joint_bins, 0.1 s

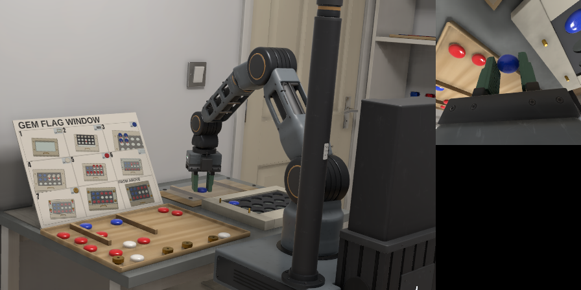R joints 9 33 97 0 50 20, 535 -73 81, 0 0 -100, -49 -87 0, 31. Torso joints 471. Base. Camera -876 1196 561, 72 -67 -18, -67 -74 7

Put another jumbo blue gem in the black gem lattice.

140 129 126 128 129 107 72 128 128 128 128
